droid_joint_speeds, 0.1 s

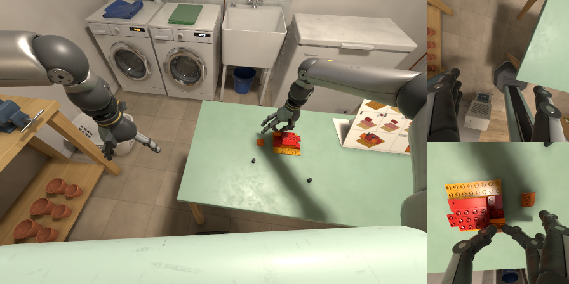R joints 88 40 -111 71 -68 6 42, 608 -339 897, 1 1 -100, 17 99 1, 7, tips 0 -11 145, 23 78 145, 0 14 147, -23 77 145. L joints 122 50 -122 129 -73 12 -105, 421 242 1059, 0 0 -100, 0 -100 0, 126, tips 0 76 145, 23 -74 147, 0 -74 147, -23 -74 147. Torso joints 813. Base. Camera 127 -3 1527, 56 -2 -83, -4 -100 0

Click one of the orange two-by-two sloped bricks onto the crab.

[-0.02, -0.01, -0.01, -0.03, 0.02, 0.00, -0.02, 1.00, 0.000, 0.000, 0.000, 0.000, 0.000, 0.000, 0.000, 0.000, 0.000, 0.000, 0.000, 0.000, 0.00, 0.00, 0.00, 0.00, 0.00, 0.00, 0.00, 0.00, 0.000, 0.000, 0.000, 0.000, 0.000, 0.000, 0.000, 0.000, 0.000, 0.000, 0.000, 0.000, 0.000, 0.000, 0.000, 0.00]
